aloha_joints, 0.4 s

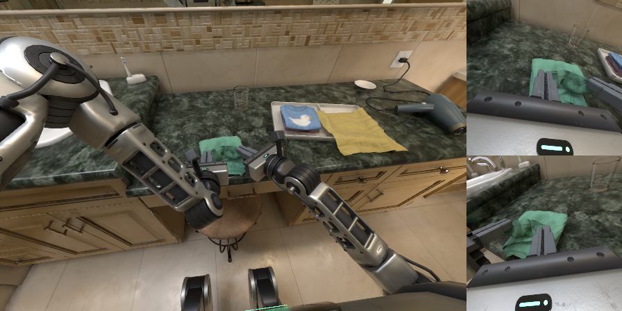R joints 2 26 -26 121 -158 36 3, 470 -70 65, 79 55 -28, 57 -82 1, 3. L joints 97 -1 -140 117 -164 99 145, 460 37 64, 96 1 -28, 1 -100 0, 4. Torso joints 316. Base. Head -6 48. Camera 118 -8 433, 67 -7 -74, -10 -99 0
[1.700, -0.011, -2.438, 2.038, -2.864, 1.725, 2.528, 0.03, 0.040, 0.445, -0.454, 2.120, -2.754, 0.635, 0.047, 0.03, 0.316, 0.000, 0.000, 0.000, -0.104, 0.836]

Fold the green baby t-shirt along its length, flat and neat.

[1.707, 0.000, -2.432, 2.061, -2.852, 1.719, 2.523, 0.25, 0.019, 0.439, -0.429, 2.137, -2.734, 0.659, 0.016, 0.24, 0.316, 0.000, 0.000, 0.000, -0.104, 0.836]
